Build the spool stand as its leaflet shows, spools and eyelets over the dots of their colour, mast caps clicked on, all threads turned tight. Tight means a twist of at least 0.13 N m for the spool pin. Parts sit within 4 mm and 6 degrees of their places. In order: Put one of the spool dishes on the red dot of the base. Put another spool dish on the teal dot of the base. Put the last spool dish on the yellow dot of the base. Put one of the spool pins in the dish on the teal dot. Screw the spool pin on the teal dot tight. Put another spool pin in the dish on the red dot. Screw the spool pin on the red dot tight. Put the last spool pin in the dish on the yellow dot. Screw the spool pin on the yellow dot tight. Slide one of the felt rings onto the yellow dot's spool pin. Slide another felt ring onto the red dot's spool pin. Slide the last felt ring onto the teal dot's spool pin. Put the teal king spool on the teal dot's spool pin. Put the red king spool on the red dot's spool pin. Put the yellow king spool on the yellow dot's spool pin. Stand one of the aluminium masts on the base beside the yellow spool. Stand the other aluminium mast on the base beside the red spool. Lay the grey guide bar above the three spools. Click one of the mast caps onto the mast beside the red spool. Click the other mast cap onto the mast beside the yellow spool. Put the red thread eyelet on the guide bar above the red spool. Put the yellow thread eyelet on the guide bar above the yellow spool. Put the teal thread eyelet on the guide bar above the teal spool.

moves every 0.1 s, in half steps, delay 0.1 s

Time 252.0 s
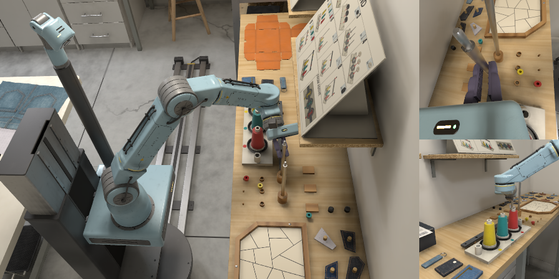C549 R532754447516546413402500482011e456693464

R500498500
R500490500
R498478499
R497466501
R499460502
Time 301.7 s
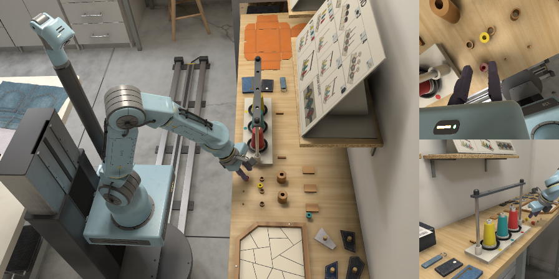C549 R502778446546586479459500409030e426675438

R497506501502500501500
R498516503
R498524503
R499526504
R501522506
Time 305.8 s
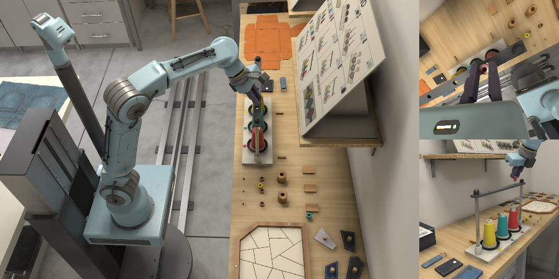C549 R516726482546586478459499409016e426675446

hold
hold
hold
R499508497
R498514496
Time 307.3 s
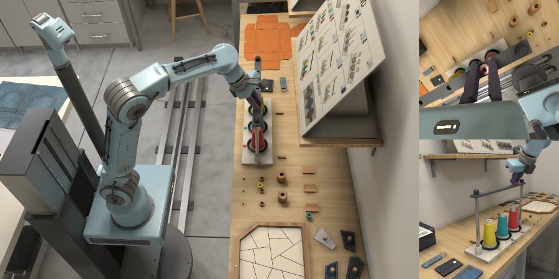C549 R516731482547586479459500409016e426675445

hold
hold
hold
R500498500
R499490497
R496482492503500499503
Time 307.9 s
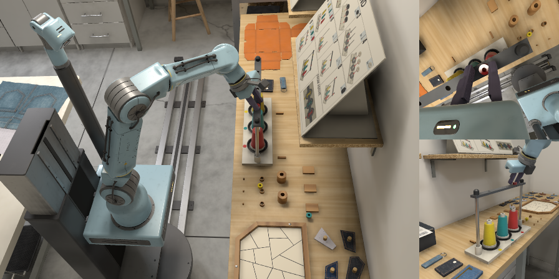C549 R516731482547586478459499409026e426675446

R482478483504494501500
R470484477507486500500
R457502467509480501500
R450522457511478502500
R454540447511484502500
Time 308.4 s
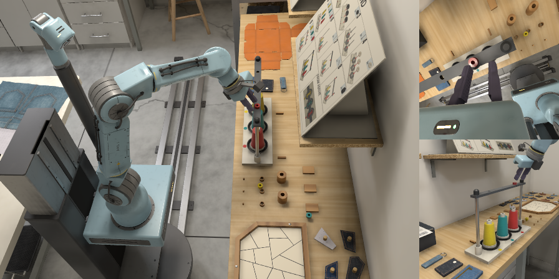C549 R510728477548587487468504405030e414671444

R466558436509494504500
R480572429507504504500
R491578427502512504500
R498578431499518504500
R506582430498522506500
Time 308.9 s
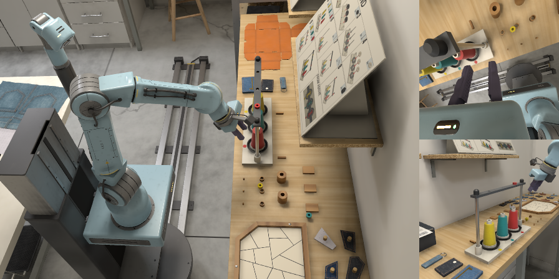C549 R501744459546589495470510405029e403670446

R511584433498524506500
R520586438499526509500
R527584448498528511500
R537582460498530511500
R537566474498526511500
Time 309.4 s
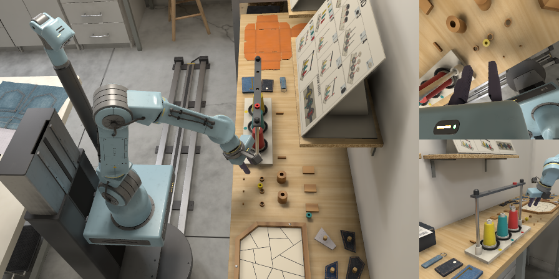C549 R505767442537592484449505414029e421673437

R531542487497518508500
R518522495498510503500
R507508500499504502500
hold
hold
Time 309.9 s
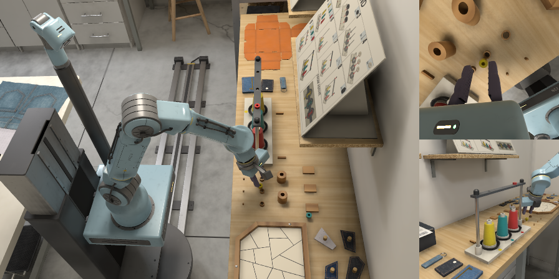C549 R512778438528593477436500423029e436679434

hold
R500510500
R500522500
R502528501
R501528503
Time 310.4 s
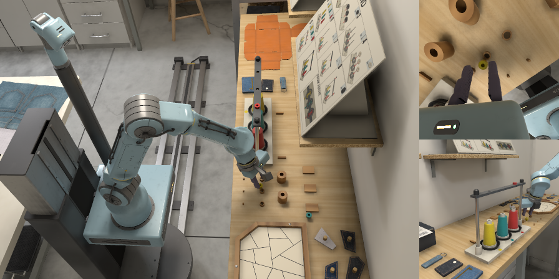C549 R512781438528593477436500423029e437680434

R504522505
R504512505500502500500
R502506504
hold
hold
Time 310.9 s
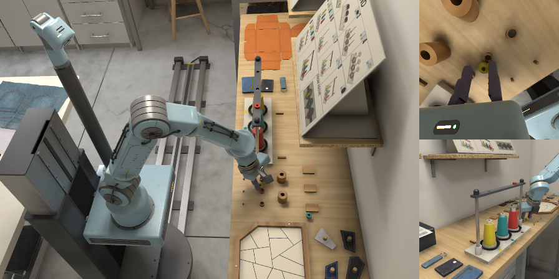C549 R512785439527593477436500423029e441681434

R500500500500500500471
hold
hold
hold
hold
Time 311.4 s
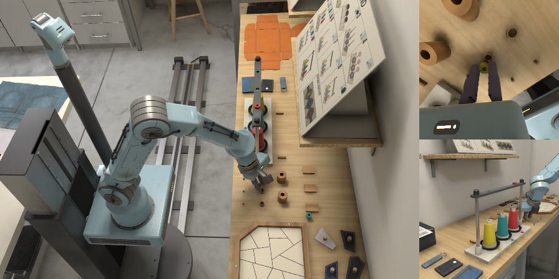C549 R512785439527593477436500423017e441681434

hold
R500498500
R500494500
R500488500
R500486500
R500486500
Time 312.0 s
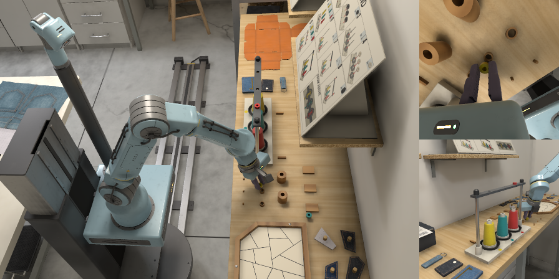C549 R512784439527593477436500424016e440681434

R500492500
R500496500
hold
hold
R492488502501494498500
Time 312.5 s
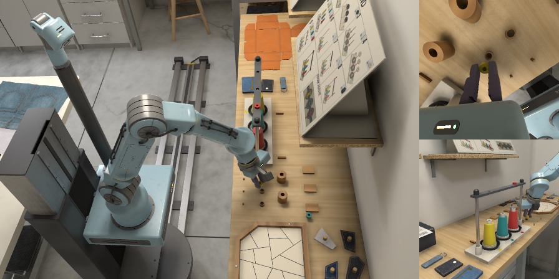C549 R512782439527593477436500423016e439680434

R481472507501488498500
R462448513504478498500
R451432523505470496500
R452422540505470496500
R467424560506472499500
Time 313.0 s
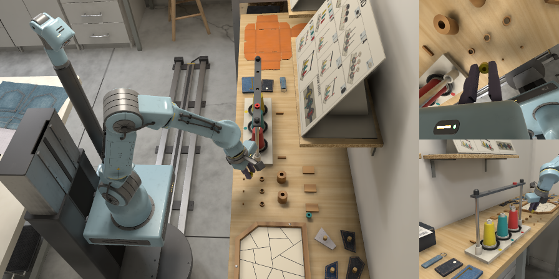C549 R504769443534593485451504413017e425675435

R483428575506476502500
R490430587508482503500
R501436592507486504500
R505440593507488504500
R510444593507488504500
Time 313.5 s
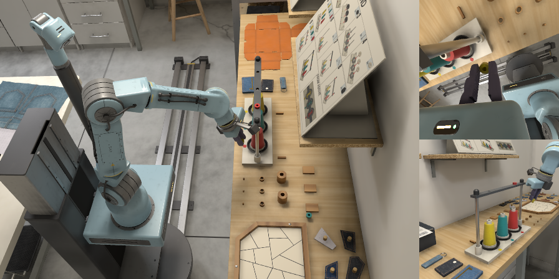C549 R501750465534594497468509406016e412671442

R512446593505490503500
R516448595505492503500e547510495
R516448595505494503500
R519450594
R522454597501498503500
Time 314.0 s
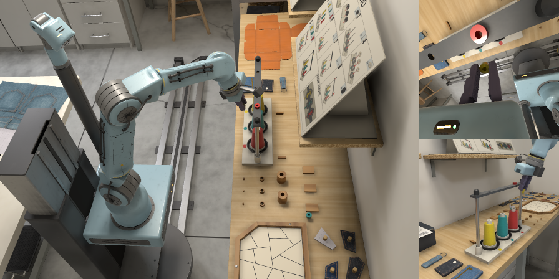C549 R505735491531595504475512404016e421673442

R526458594499502502500
R531462593497506501500
R536470594491512499500e588548566
R542480588487520498500e592560581
R543494569485524497500e566558592
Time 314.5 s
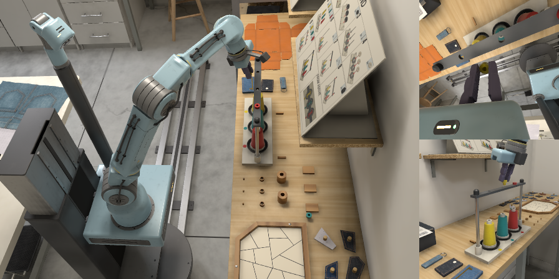C549 R513725517530595497468507405016e442682454

R534504547486522496500
R519510525491514496500
R508512506496506499500
hold
R500504500
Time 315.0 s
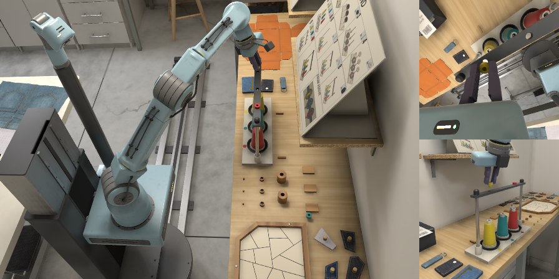C549 R519727526530594485456500410016e453692471

hold
R500500500
R500500500
R502508501498500499500
R504514501497500498500
R504516501
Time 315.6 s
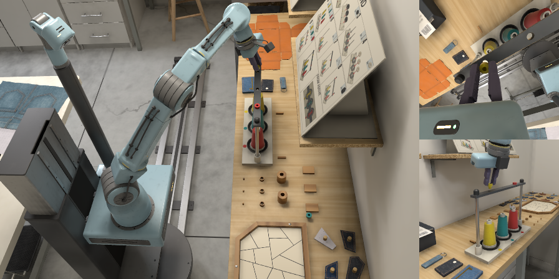C549 R519728526531594484456499410016e453693471

R502516501
R500514500
R500512500
hold
hold
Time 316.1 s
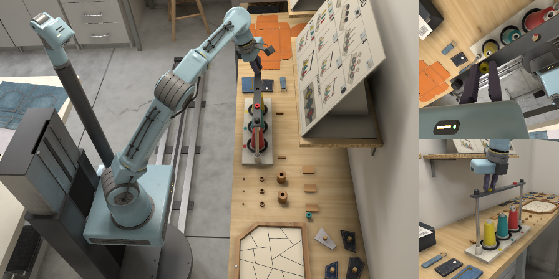C549 R520732526531594484456499410016e454693471

hold
R500500500500500500510
hold
hold
hold
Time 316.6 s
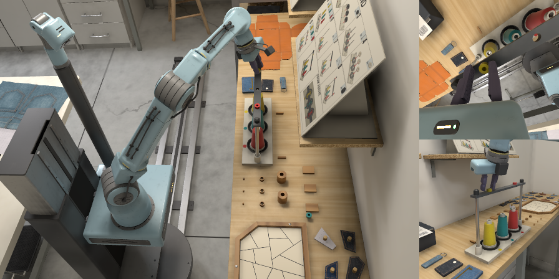C549 R520732526531594484456499410026e454693471

R499494497
R498484496
R491478484501498498503
R482480469505496496500
R474486446509492494500
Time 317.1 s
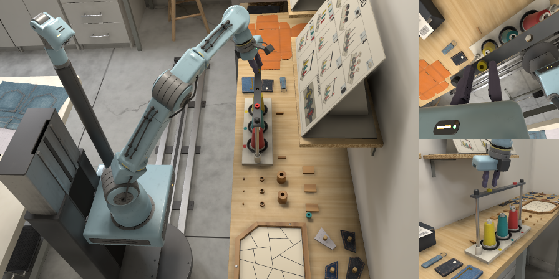C549 R518728524532593485457500410029e452691469

R463496429510488492500e429442419
R458504419510488492500e401438429
R459510410507488493500e393444440
R468518404504488493500
R476524400500486493500
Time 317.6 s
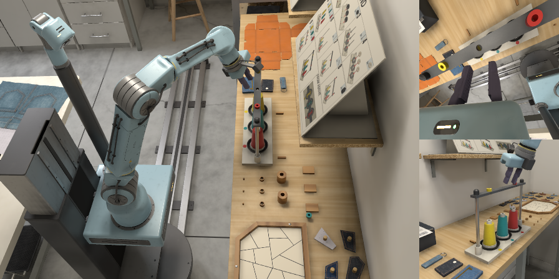C549 R509729502540592496467510406029e431677450

R480528400497486493500
R486530399497488493500
R488532400496490492500
R490534400493490493500
R494536402494490494500
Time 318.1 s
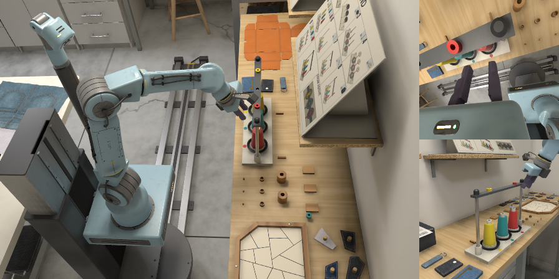C549 R504737475546589499478510403029e408670445

R499538398496494492500
R505538400494502491500
R515542402494510494500
R526544407494518494500
R539542417497528493500
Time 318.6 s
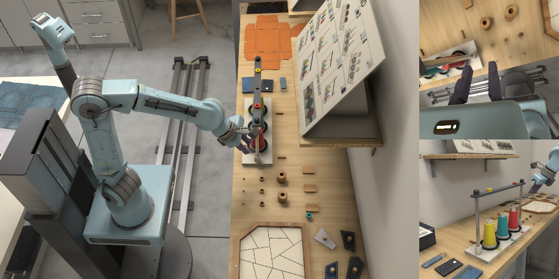C549 R505748448552585494478506403029e404670445

R546542427497536493500e566510474
R555538443496544495500e575516488
R561536456498550496500
R568538459498554496500
R573540455497558498500
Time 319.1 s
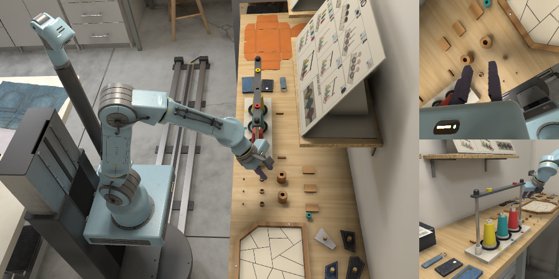C549 R519759431549583472443506418029e422673439

R581546451494562498500e618548514
R579548447494560498500
R572546447494556498500
R570546443494552501500
R559542451495542504500
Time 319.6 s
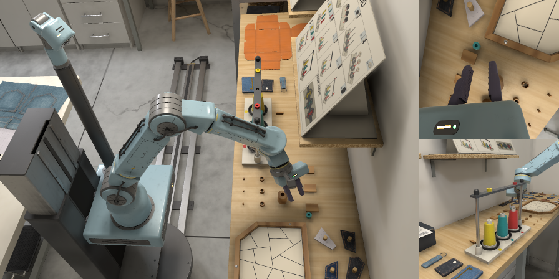C549 R539772416526581447409503459029e452687441

R541530465496530502500
R523516480497516501500
R510506492
hold
R500498500
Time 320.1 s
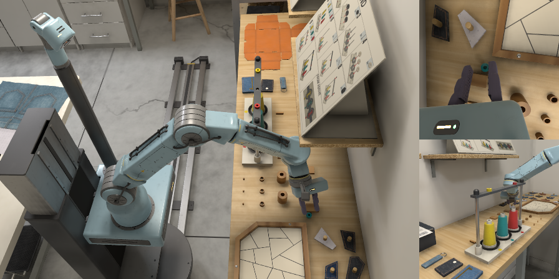C549 R546778409514580442403500477029e466699441

hold
R500504500
R500514500500502500500
R500522500
R502528501
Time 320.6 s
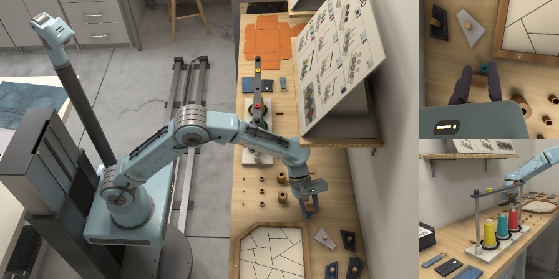C549 R546780409514580441403500477029e467700441

R502526501
R506520502
R506510502
R504504501
hold
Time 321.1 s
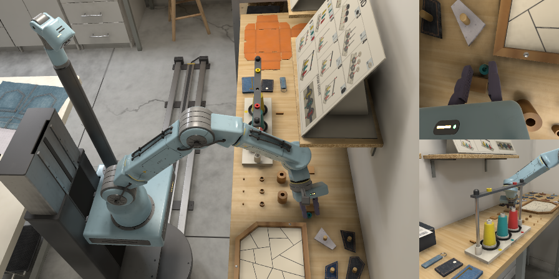C549 R547784409514580441403500477029e469702441

hold
R500500500499500502471
hold
R500500500500500500500
R500500500
hold
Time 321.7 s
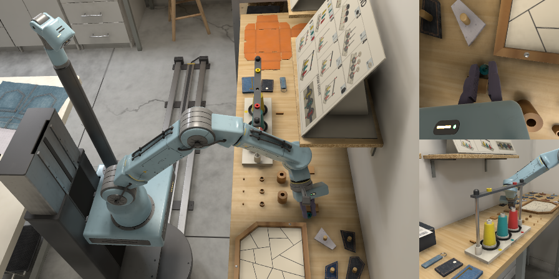C549 R548785409513580441403500477017e470703441

hold
R500498500
R500492500
R500486500
R500484500
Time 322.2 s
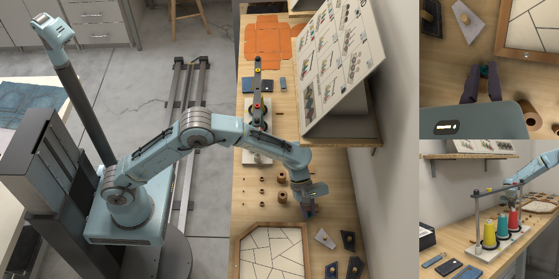C549 R548784409513580441403500477016e470702441

R500488500
R500494500
R500498500
hold
hold
R493488507500496500500
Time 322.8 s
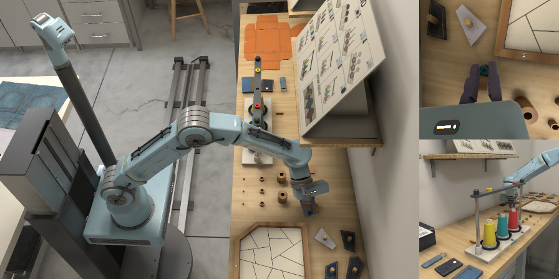C549 R548781409513580441403500477016e469701441

R483474518503492499500
R469454532506486499500
R458442544506480499500
R450432556506476499500
R450428560506476499500
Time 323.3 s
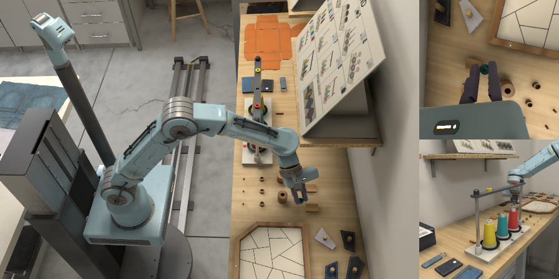C549 R540770417522581446406502465016e459692442

R454426561504474501500
R460424563504474501500
R465424563503474499500
R467422564501472498500
R468420565501472498500
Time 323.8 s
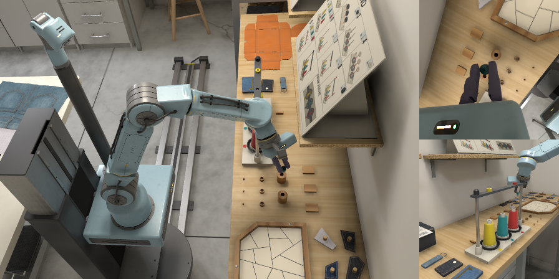C549 R529750434535583456418504443016e438679444

R473422566501474498500
R476424571501472498500
R479426575498472499500
R484432581498474499500
R490444587497474498500
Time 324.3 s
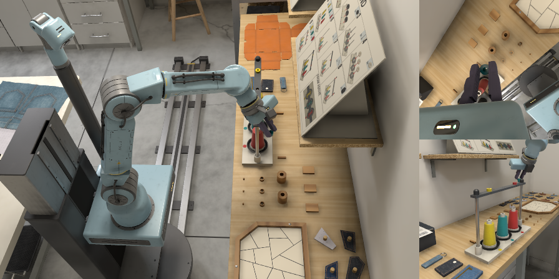C549 R522729454546582467436505424016e422673446

R497462597495476497500
R504482602493480496500
R506498605493484496500
R501506607495486497500
R492510605497488501500
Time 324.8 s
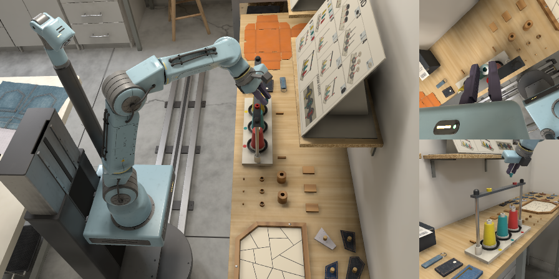C549 R522722481555579472452502412016e423674452

R485510601498490503500
R482510584498492503500
R483510561499494504500
R490510532
R497512512
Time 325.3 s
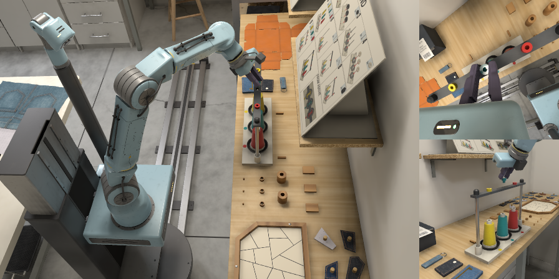C549 R518725503555580475459500409016e430677460

hold
hold
hold
R500508500
R500518500497500501500
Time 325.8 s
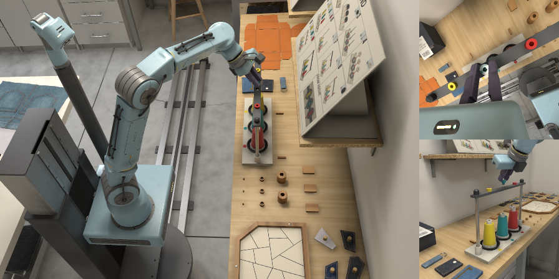C549 R518726504554580475459500409016e430678461

R501520498
R501516498
R500514500
R500512500
R500508500
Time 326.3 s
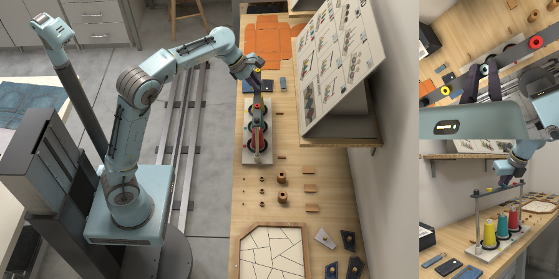C549 R518731504554580474459499409016e431678461

R500504500
hold
hold
R500504500500500500510
hold
hold
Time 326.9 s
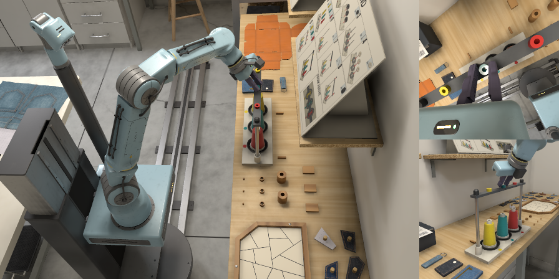C549 R518731504555580475459499409024e431678461

hold
R500498500
R499490497
R496478492500500500510
R484464477
R472454462
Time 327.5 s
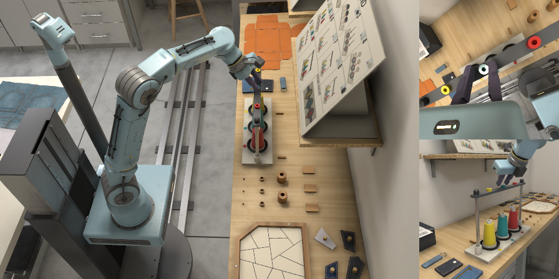C549 R518729503555580474459499409027e430678461

R460448449
R456448444
R462460453
R475474469
R489488488
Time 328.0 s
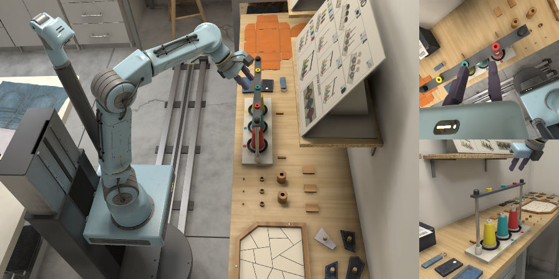C549 R508716491555580475459499409037e415672453

hold
hold
hold
hold
hold
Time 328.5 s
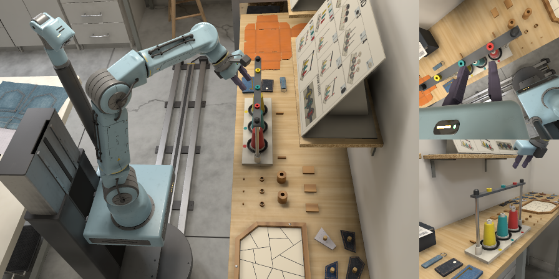C549 R506715489555580475459499409037e413672452

hold
hold
hold
hold
